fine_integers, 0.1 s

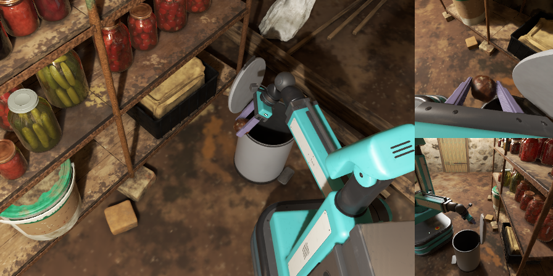R 529 278 432, -10 52 -85, 98 -11 -18, 69. Camera -381 533 1760, 54 -8 -84, -8 -100 4
52913,27793,43203,-20025,-17088,-3731,6919

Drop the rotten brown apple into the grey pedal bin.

55360,22985,41271,-19830,-17010,-4336,6646
